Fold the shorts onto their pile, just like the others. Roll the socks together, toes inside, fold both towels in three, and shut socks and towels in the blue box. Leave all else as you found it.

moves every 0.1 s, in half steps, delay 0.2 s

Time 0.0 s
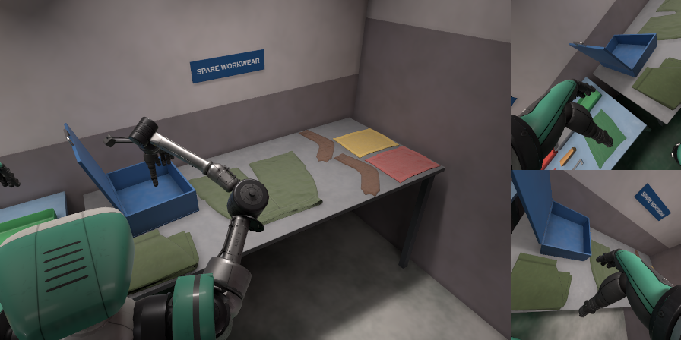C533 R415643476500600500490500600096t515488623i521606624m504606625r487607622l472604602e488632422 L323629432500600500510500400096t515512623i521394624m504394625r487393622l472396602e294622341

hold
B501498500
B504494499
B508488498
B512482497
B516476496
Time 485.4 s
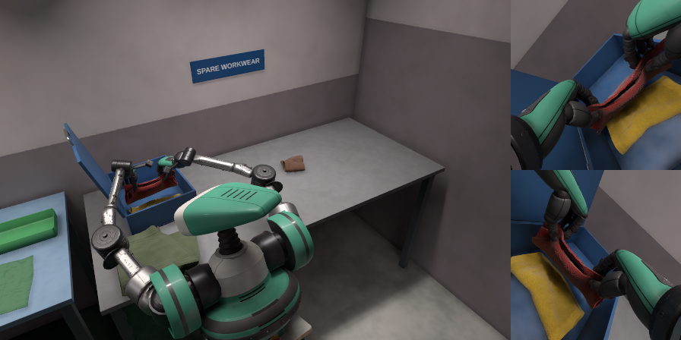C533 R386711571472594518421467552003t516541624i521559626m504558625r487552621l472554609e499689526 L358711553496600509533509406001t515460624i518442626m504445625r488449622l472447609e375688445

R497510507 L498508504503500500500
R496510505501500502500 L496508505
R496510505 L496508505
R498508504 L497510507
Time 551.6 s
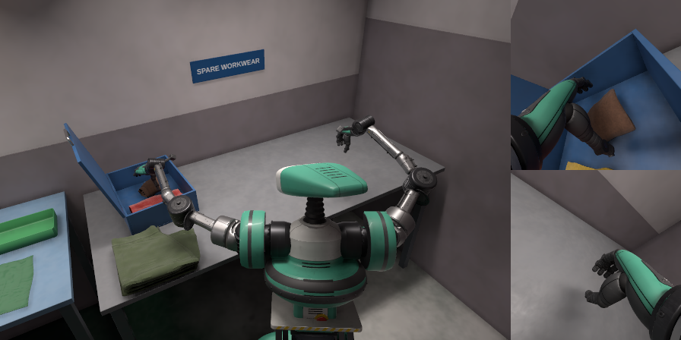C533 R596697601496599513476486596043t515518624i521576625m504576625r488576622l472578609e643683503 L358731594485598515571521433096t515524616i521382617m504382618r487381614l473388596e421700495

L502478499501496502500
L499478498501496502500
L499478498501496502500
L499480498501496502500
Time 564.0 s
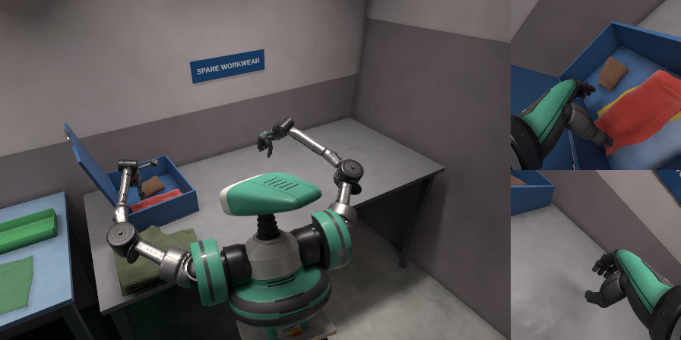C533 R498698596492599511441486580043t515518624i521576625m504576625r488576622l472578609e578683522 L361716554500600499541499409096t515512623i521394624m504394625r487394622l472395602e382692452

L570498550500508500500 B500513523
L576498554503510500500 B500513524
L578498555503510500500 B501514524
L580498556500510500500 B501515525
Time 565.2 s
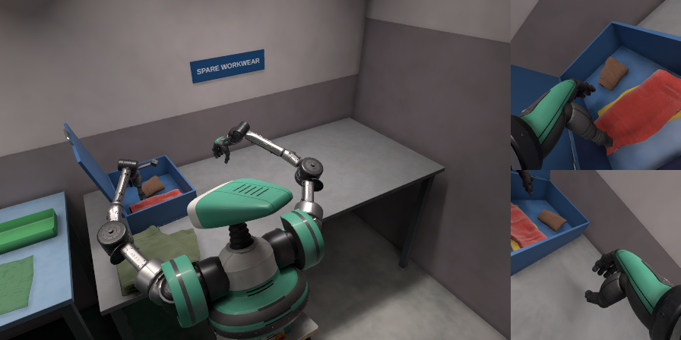C533 R448698585490599509427486567043t515518624i521576625m504576625r488576622l472578609e540683528 L360716553500600499541499409096t515512623i521394624m504394625r487394622l472395602e377689450

L549498534503506500500e525492529 B500509516
L540498528 B500508513
L531496522500504500500 B500506510
L526498519 B500504508
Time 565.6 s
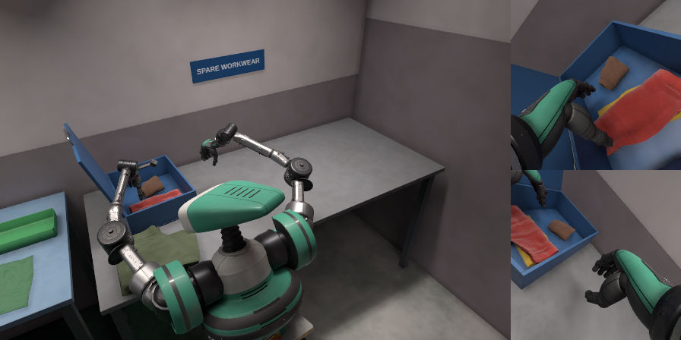C533 R435698580490599509424486563043t515518624i521576625m504576625r488576622l472578609e531683528 L360716553500600500541500409096t515512623i521394624m504394625r487394622l472395602e378688449

L519498513500502500500 B500503505
L509500506
hold
hold
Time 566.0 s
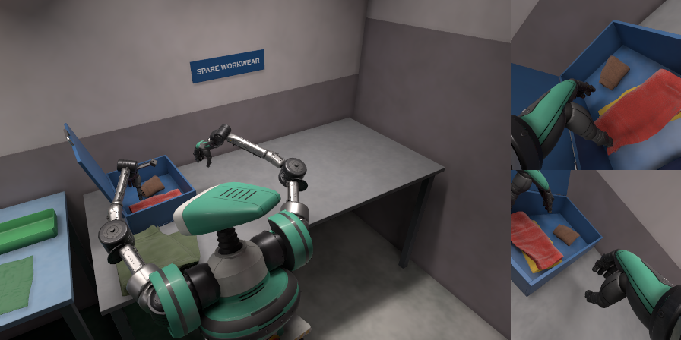C533 R431697578489599508423486562043t515518624i521576625m504576625r488576622l472578609e528683528 L360716553500600500541500409096t515512623i521394624m504394625r487394622l472395602e379688449

hold
hold
hold
hold
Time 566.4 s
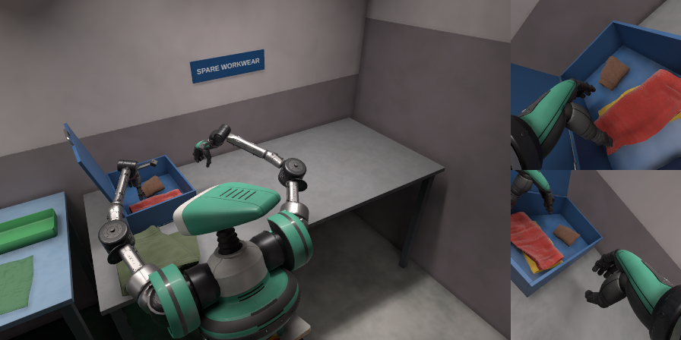C533 R431697578489599508423486562043t515518624i521576625m504576625r488576622l472578609e528683528 L360716553500600500541500409096t515512623i521394624m504394625r487394622l472395602e379688449

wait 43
R489498495t500496500i500504500m500504500r500504500l500504500 Lt500491502i500508501m500504500r500503500l500503502
R475498493499502498500t500495500i500505500m500505500r500506500l501505500 L500496500t500485502i500513501m500509500r500509500l500507504
R460500489498504497500r500505500 Lt500484501i500514501m500512500r500511500l500509505
R453502489498506497500l500502500 L499496498500502500500t500489500i500512500m500512500r500511500l500509504
R446502487498506497500 L499496498t500490500i500512500m500512500r500511500l501510504
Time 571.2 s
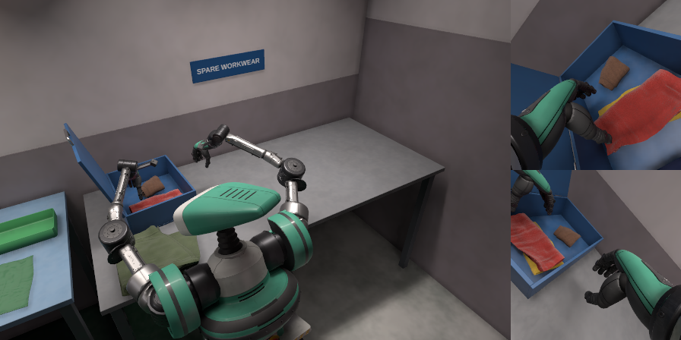C533 R428697578490599508423487563050t515514624i521580625m504580625r488580622l473582609e524682528 L360716553500600500541500409084t515501625i521405625m504400625r487400622l472400605e379688449

R442502485497506495500 L499494498t500488500i500511500m500512500r500511500l501508502
R441504483497506495500 L499492498500502500500t500489500i500510500m500512500r500511500l500511501
R442508485497506495500 Lt500496500i500505500m500511500r500511500l500511500
R443508486498506497500 L499494498t500498500i500503500m500505500r500505500l500504500
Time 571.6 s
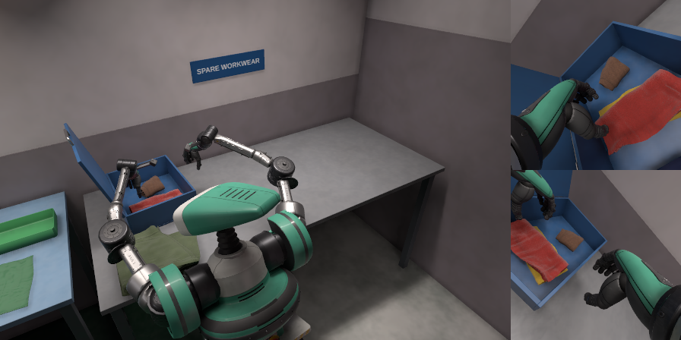C533 R417698575493600506425491566052t515513624i521580625m504581625r488581622l472583609e512680527 L360715553500600500540500409054t515487625i521420625m504416625r487415622l473413609e379687449

R443510486498506497500 L502494499500502500500t500502500m500500499r500504500l500503500
R443514486498506497500 L502492499t500494499i500504499m500500499
R442520487498506497500 L499494498t500499500i500501500m500502500l500501500
R442526487499506498500 L499494498499502498500t500496500i500502500m500501501l500501500
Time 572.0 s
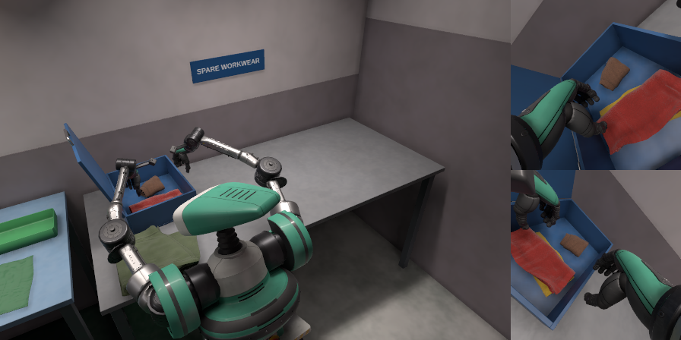C533 R405701571497600503428495570052t515513624i521580625m504581625r488581622l472583609e499679524 L360714553500600500539499408045t515483624i521425625m504423625r488423622l473421609e379687449

R442534487499506498500 L499494498t501491499i500504500m500503500
R449540490499506498500 Lt500501500i500499500m500501500
R457542491497506500500 L499494498498502501500t500503500
R467542494497504500500 L499494498
